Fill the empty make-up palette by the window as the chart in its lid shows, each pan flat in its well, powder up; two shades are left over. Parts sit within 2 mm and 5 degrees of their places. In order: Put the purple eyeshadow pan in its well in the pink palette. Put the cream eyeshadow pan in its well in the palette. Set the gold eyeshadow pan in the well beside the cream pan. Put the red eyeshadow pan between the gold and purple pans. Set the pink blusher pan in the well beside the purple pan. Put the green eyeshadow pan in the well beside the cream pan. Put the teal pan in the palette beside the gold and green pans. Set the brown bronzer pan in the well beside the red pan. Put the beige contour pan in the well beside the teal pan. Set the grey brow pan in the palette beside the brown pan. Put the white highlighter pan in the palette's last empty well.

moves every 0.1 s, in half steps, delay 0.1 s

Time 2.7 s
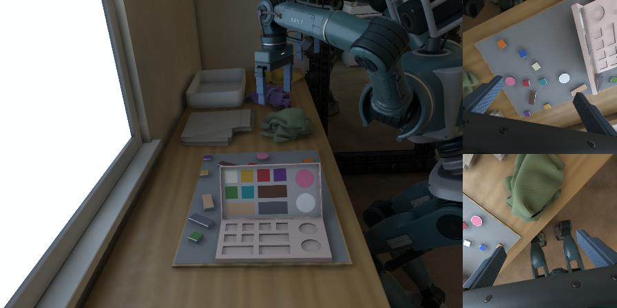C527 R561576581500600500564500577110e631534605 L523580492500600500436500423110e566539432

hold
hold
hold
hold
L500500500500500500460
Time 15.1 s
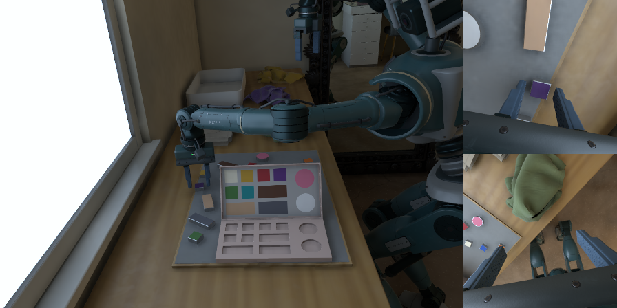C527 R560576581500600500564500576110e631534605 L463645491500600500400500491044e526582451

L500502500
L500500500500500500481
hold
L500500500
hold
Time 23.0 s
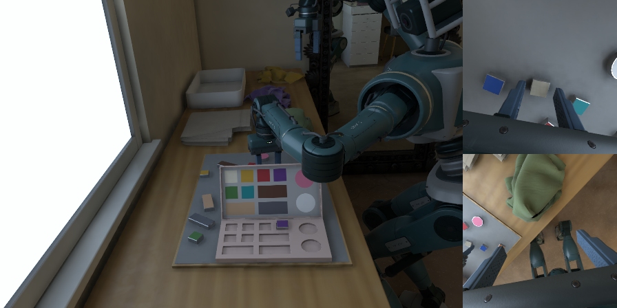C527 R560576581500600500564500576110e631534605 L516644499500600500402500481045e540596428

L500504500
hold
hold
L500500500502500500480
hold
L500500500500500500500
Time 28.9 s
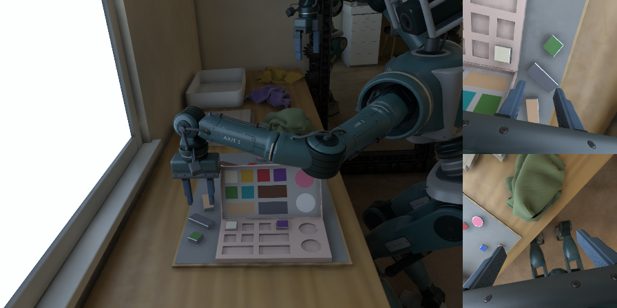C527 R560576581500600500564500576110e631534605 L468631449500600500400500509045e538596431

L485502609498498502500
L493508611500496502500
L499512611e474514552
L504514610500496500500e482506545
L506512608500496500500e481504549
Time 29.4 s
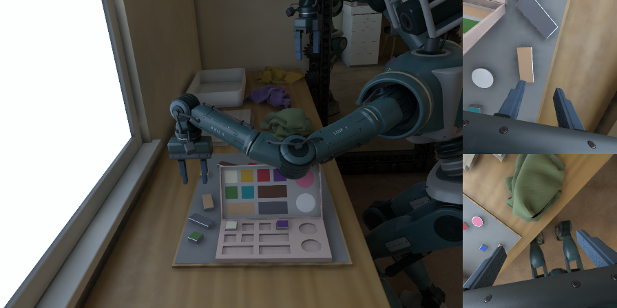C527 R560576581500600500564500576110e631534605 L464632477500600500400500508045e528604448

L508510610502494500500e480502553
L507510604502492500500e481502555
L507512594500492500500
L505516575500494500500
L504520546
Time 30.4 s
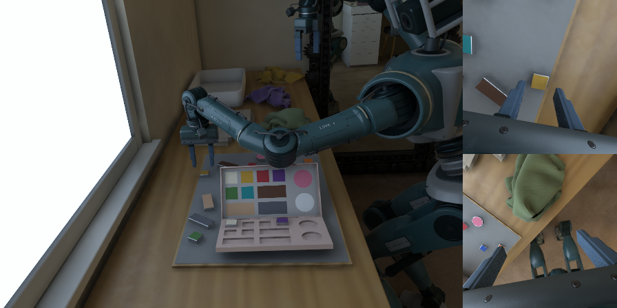C527 R560576581500600500564500576110e631534605 L466638510500600500400500501045e522606466

L500506500
L500520498
L501530496
L500532498
L500524500
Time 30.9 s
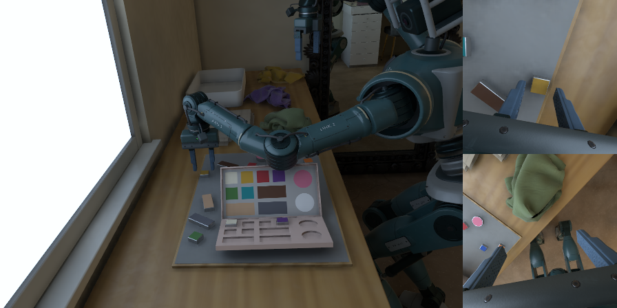C527 R560576581500600500564500576110e631534605 L466642510500600500400500501045e523607465

L500516500
L500508500
hold
hold
L500500498500498500480
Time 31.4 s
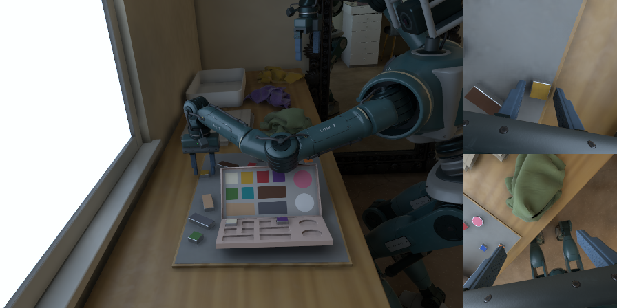C527 R560576581500600500564500576110e631534605 L466645510500600500400500501045e523609465

hold
L500500500
hold
L500498500
L500486500
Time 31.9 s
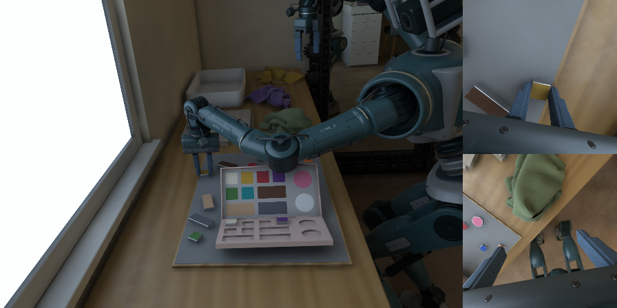C527 R560576581500600500564500576110e631534605 L466645510500600500400500500028e523609465

L499472496
L495456476500502500500
L491446451
L487454423500504500500
L485468404500506500500
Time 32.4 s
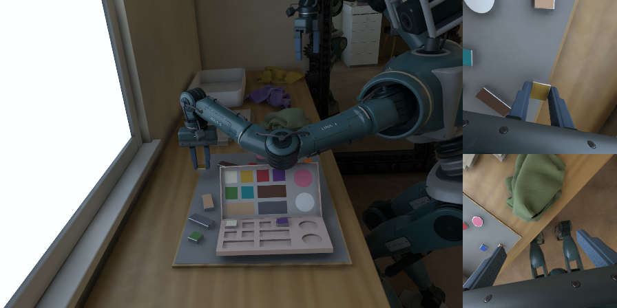C527 R560576581500600500564500576110e631534605 L465636503500600500400500501028e523606463

L485480396
L486482392500504500500
L488482393
L494484392
L506490393
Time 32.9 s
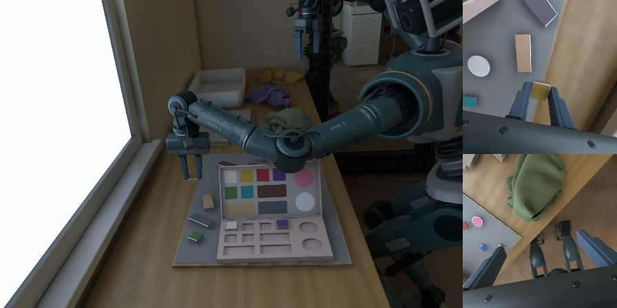C527 R560576581500600500564500576110e631534605 L462630476500600500400500505028e526601450

L518494393
L532500396498502500500
L545504402498504500500
L562510416500504500500
L580514430e592416412
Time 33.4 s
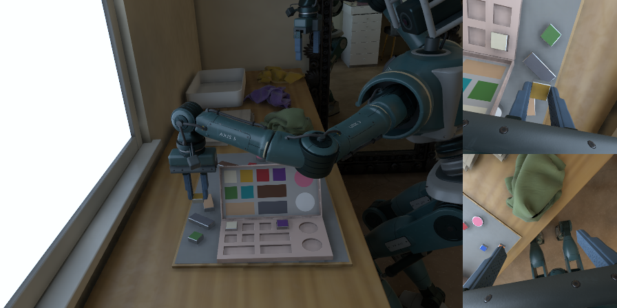C527 R560576581500600500564500576110e631534605 L469630449499600500400499507028e537595431

L594518449500500498500e594408431
L600524465e596420446
L596528475500498498500
L582530482502498498500
L554528490
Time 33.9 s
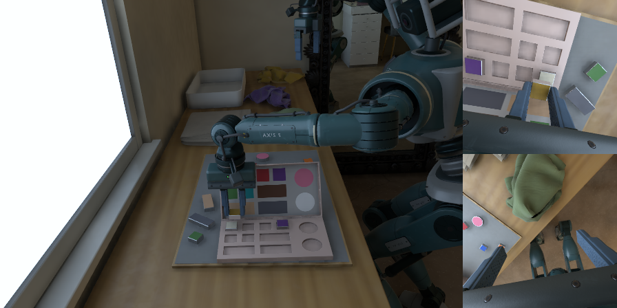C527 R560576581500600500564500576110e631534605 L493636439499600500400499506028e561574415

L528522496
L511514498
hold
hold
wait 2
L498500498500496500500
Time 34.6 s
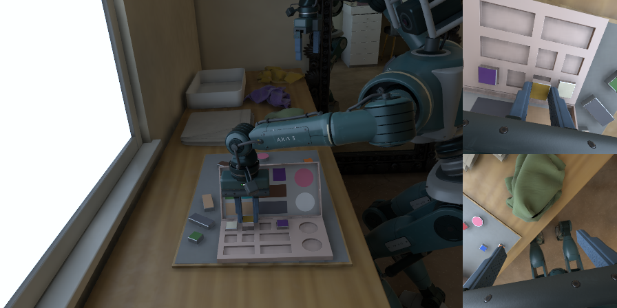C527 R560576581500600500564500576110e631534605 L498640438500600500400500506028e567570412

L497502495500494500500
L499508496
L500512500
L500512500
L500512500
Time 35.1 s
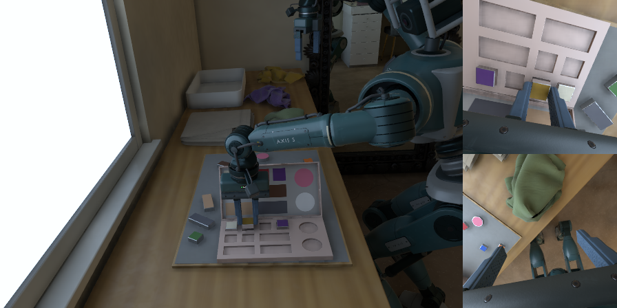C527 R560576581500600500564500576110e631534605 L498641437500600500400500503028e567570413

L500510500
L500510500
hold
hold
hold
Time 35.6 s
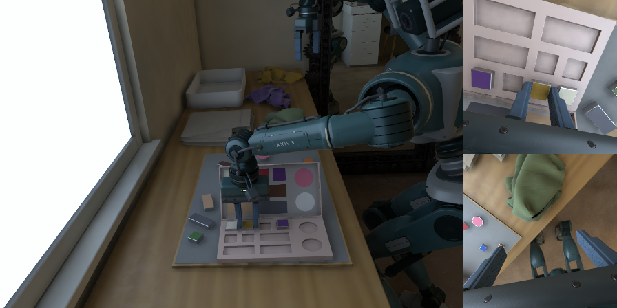C527 R560576581500600500564500576110e631534605 L498643437500600500400500503028e566571413

L500500500500500500510
L500500500500500500504
L500494500
L500480500
L499458504
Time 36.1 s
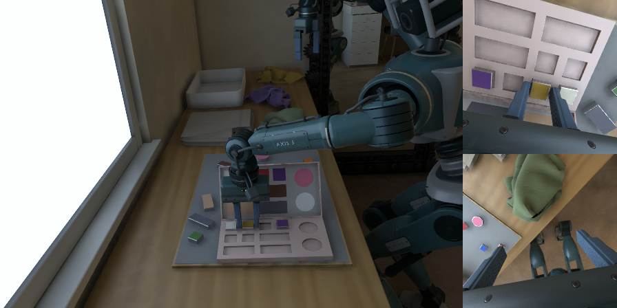C527 R560576581500600500564500576110e631534605 L498642437500600500400500503032e566571413

L498436510500502500500
L496418518500504500513
L494406525500506500500
L493406539500508500500
L496412554500508500500
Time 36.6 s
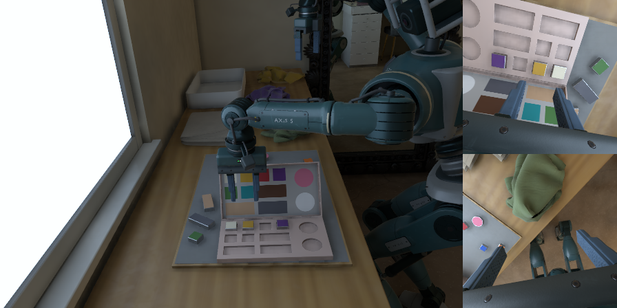C527 R560576581500600500564500576110e631534605 L497623441500600500400500507045e567569413

L500430572500510500500
L505452587500510500500
L508476598500512500500e451508526
L509494603500512500500e454494531
L510508601500510498500e458484533
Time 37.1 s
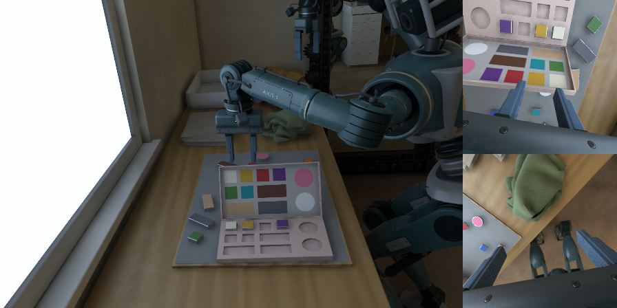C527 R560576581500600500564500576110e631534605 L498609462500600500401500517045e557572417

L509518596502510498500e458496531
L510528592502510500500e461490534
L508536590502510500500e469470538
L510544592502510500500e470452549
L509550594502510500500
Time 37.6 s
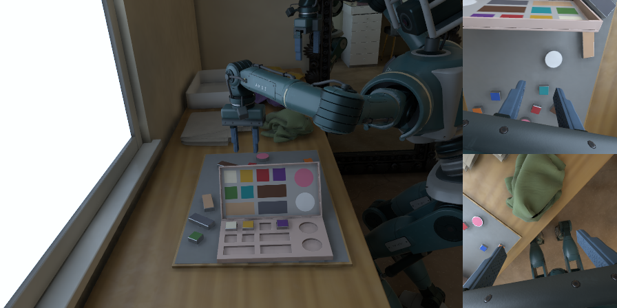C527 R560576581500600500564500576110e631534605 L501616487500600499403501525045e547568426

L508554592502508500500
L508556590502508500500
L507556586502508500500
L507556576
L505552561504504501500
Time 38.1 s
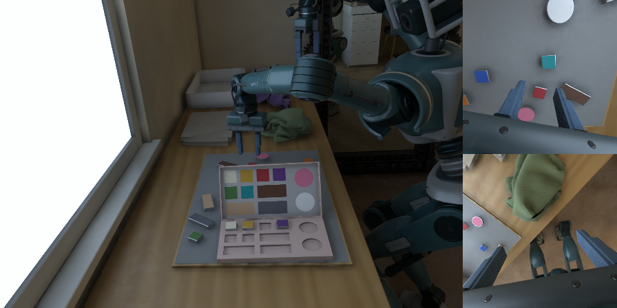C527 R560576581500600500564500576110e631534605 L503630510501600499405501532045e537557444

L503542540
L499528520
L498514508
hold
hold
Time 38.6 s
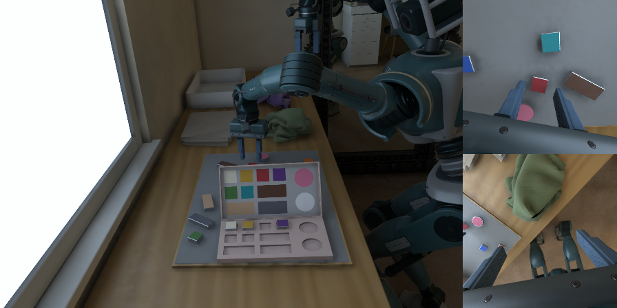C527 R560576581500600500564500576110e631534605 L504638517500600500406500534045e533556454

L502512502
L503524505500502502500
L503530503
L502524502
L500518500
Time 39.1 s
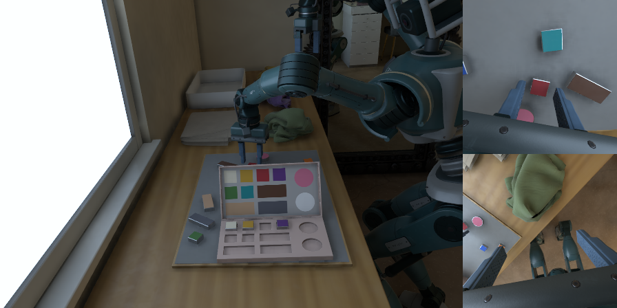C527 R560576581500600500564500576110e631534605 L504643518499600500406500534045e532557455

L500510500
L500504500
hold
L500500500500500500480
hold
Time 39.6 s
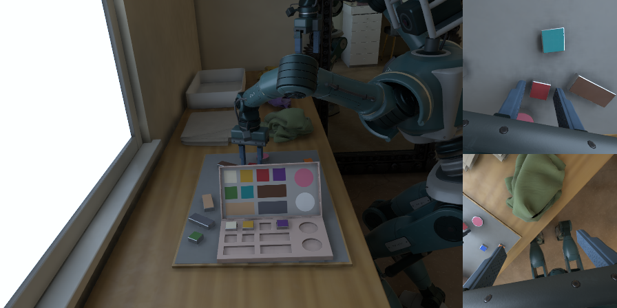C527 R560576581500600500564500576110e631534605 L504645518499600500406499534044e531558456

hold
hold
L500498500
L500486500
L498470498
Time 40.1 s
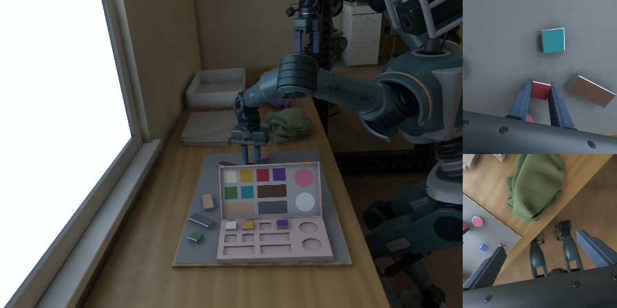C527 R560576581500600500564500576110e631534605 L504645518499600500406499534028e531558456

L500450484500498500500
L498434463500496500500
L500428438500494500500
L500432420498492500500
L500438410498492500500
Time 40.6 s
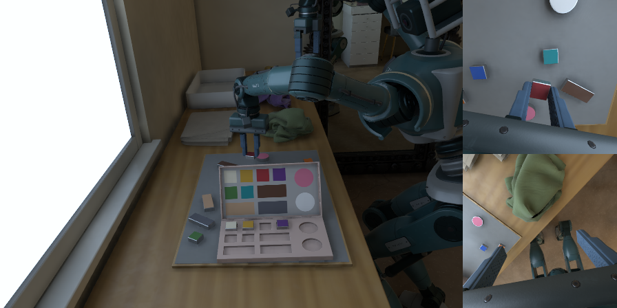C527 R560576581500600500564500576110e631534605 L504630509499600500405499531028e537557445

L500440408498492500500e543542420
L500442408498490500500e541550427
L500444410498488500500e541534444
L500446410498488500500e551502456
L499444403498488500500e560478462
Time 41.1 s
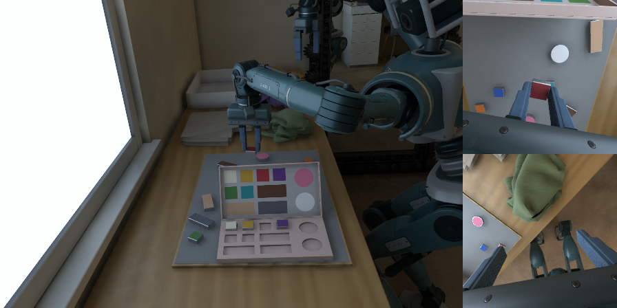C527 R560576581500600500564500576110e631534605 L504614485499600501403499523028e547568426

L501454396498486500500e565474466
L502470392498486500500e569474468
L502496390498488500500
L504520392498488500500
L506546403498490500500
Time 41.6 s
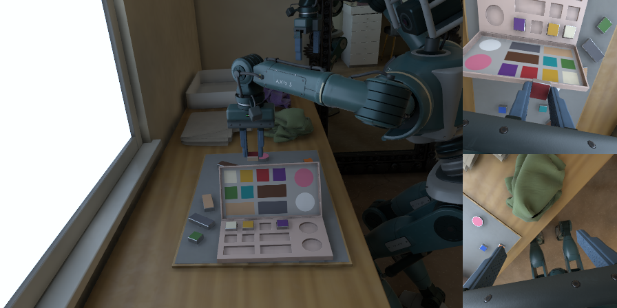C527 R560576581500600500564500576110e631534605 L505607458500600501401499512028e564562417

L508564412498490500500
L512582431
L513592450498494500500
L514594466
L512584476500496500500
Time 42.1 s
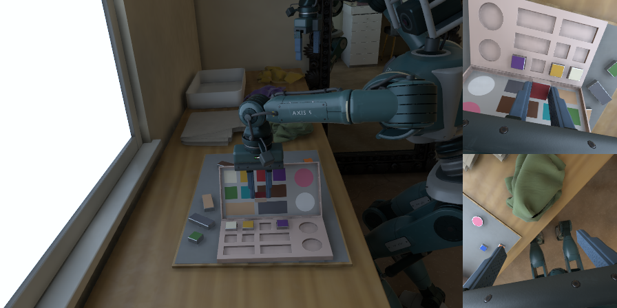C527 R560576581500600500564500576110e631534605 L507627440500600500400500505028e575563412

L507564485
L506540493
L502520498
hold
hold
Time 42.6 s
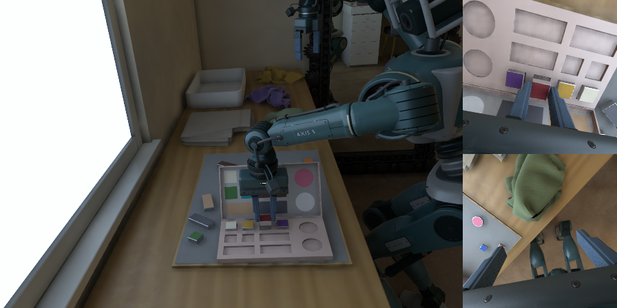C527 R560576581500600500564500576110e631534605 L508639437500600500400500503028e576564411

hold
L498504498
L498510498
L498514498
L500514500
L500514500
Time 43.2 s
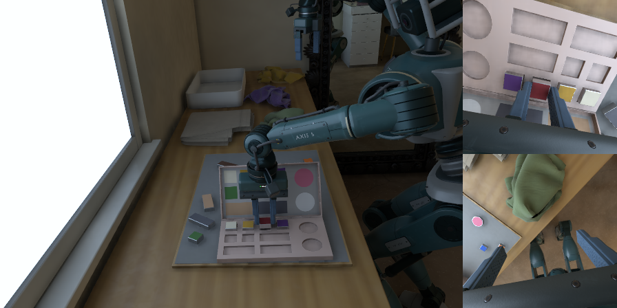C527 R560576581500600500564500576110e631534605 L508641437500600500400500503028e575564411

L500512500
hold
L500502500
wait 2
L500500500500500500504
hold
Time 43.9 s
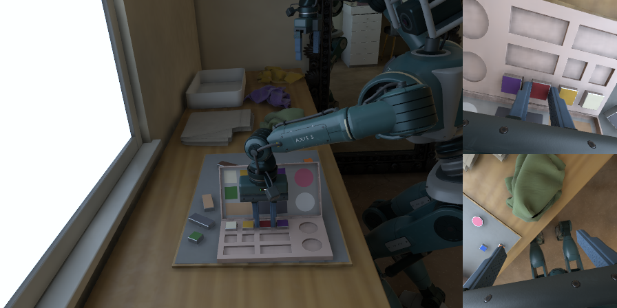C527 R560576581500600500564500576110e631534605 L508643437500600500400500503028e575565411

L500494500
L500480500
L501458506
L499436514
L501418525500500500529
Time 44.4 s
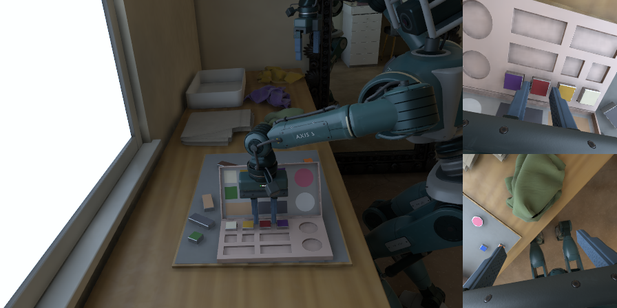C527 R560576581500600500564500576110e631534605 L508639437500600500400500503032e576564411

L500408535
L500408547
L499414559
L502428572
L505446587
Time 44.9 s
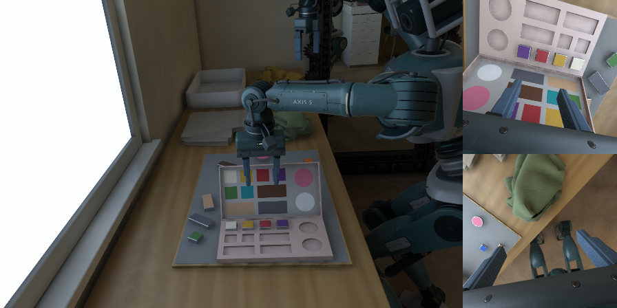C527 R560576581500600500564500576110e631534605 L508616447499600500400499504061e575561413

L506466598e448498521
L507488604
L507504606
L507518604e429522531
L508526600e432520536
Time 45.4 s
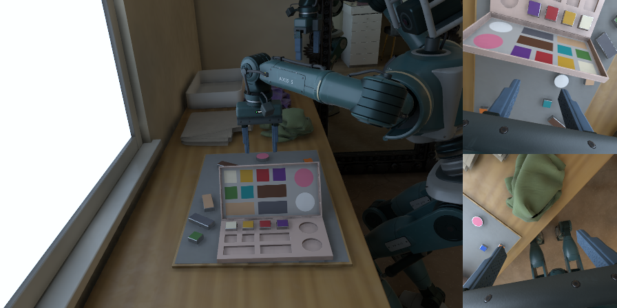C527 R560576581500600500564500576110e631534605 L510609472500600499400500504061e561563418

L507534596e439504544
L504540591502498500500e454472551
L504546591e461448563
L505548594e462444576
L505550595e461450583
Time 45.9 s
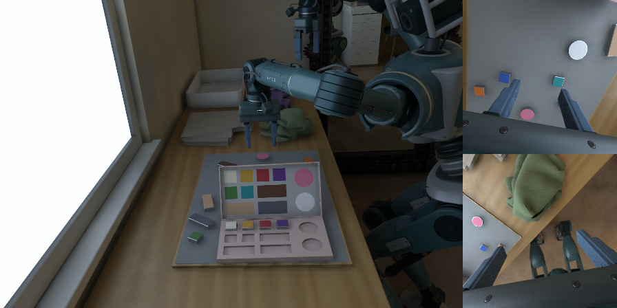C527 R560576581500600500564500576110e631534605 L512618497500600499400500503061e547559431

L503548595
L503548595
L504548591
L503546585
L501542570
